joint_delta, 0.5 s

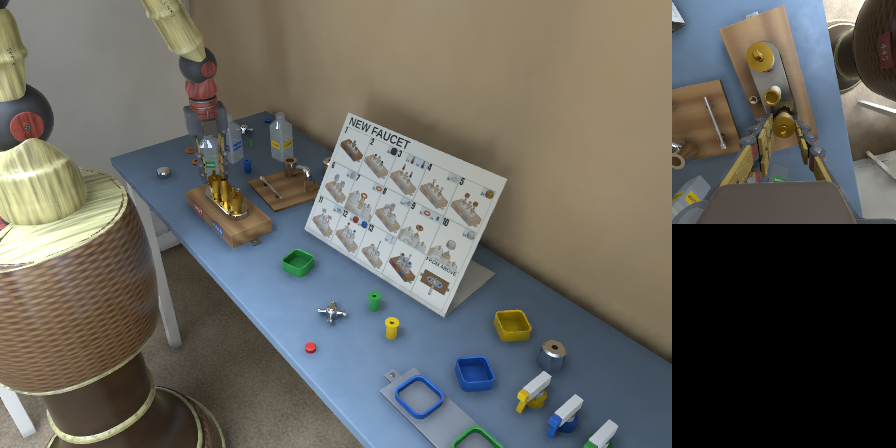R joints -7 2 42 113 1 23 114, 421 50 105, -1 0 -100, -96 30 1, 32. Torso joints 280. Base. Camera -104 -1052 809, 52 62 -59, 77 -64 0

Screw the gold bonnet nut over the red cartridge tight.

R500499499500498502508515 B500500500
